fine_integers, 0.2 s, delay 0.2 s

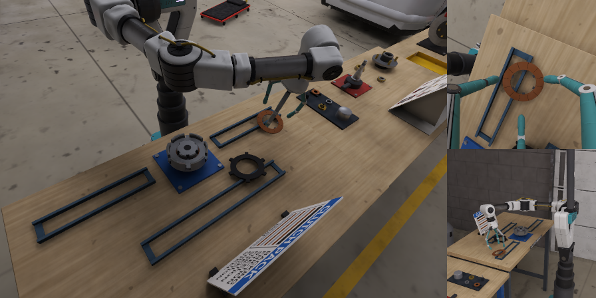R 500 172 69, -23 -1 -97, 97 -7 -23, 102, tips 0 -58 200, 50 29 200, -50 28 199. Base. Camera 894 -400 621, -49 43 -76, 59 80 8
50018,17217,6859,-21797,-20248,2666,10196,0,-5756,19966,4980,2870,19950,-4961,2828,19937,0,0,0

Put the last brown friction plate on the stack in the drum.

50096,18166,4862,-21674,-20367,2584,10257,0,-5734,19966,5026,2901,19938,-5039,2866,19926,2,8,3
